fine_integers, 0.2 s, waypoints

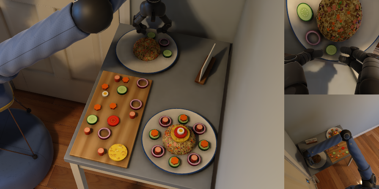R 804 -328 43, -1 1 -100, -77 64 1, 43, tips 0 -34 158, 15 31 160, -15 32 160. Base. Camera 54 -1270 1181, 36 48 -80, 81 -58 2
80405,-32754,4310,-13268,28459,248,4317,0,-3423,15827,1517,3131,16027,-1517,3156,16050,0,0,0

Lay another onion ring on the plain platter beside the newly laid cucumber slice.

78087,-35151,6952,-14136,28051,265,4331,0,-3412,15833,1517,3173,16019,-1517,3196,16041,-4,-1,-7
